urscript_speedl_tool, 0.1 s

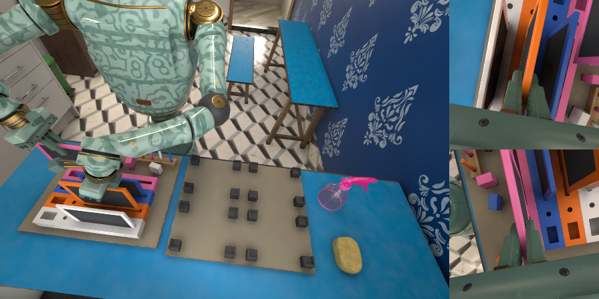R -454 525 384, 38 93 -4, -10 0 -100, 7. L -315 552 264, -39 92 4, 10 0 99, 7. Base. Camera 724, 5 79 61, 100 -7 0

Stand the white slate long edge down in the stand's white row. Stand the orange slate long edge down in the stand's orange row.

speedl(in_tool([0.000, 0.000, 0.000, 0.00, 0.00, 0.00]), a=5) # right
rq_move(255) # right
speedl(in_tool([-0.007, 0.009, 0.033, 0.00, 0.00, 0.00]), a=5) # left
rq_move(255) # left
set_base([0.000, 0.000, 0.00])
